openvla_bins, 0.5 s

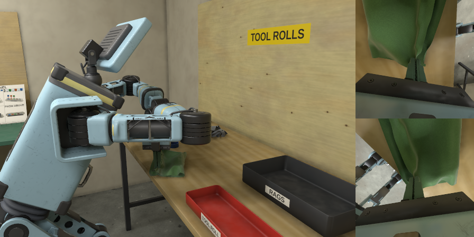R -83 191 1181, 2 97 24, 100 -1 -7, 2. L -77 144 1373, 2 97 24, -100 0 9, 2. Base. Camera 501, -2 -97 -24

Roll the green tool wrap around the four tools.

141 130 128 128 128 128 2 143 131 127 128 128 128 0 128 128 128
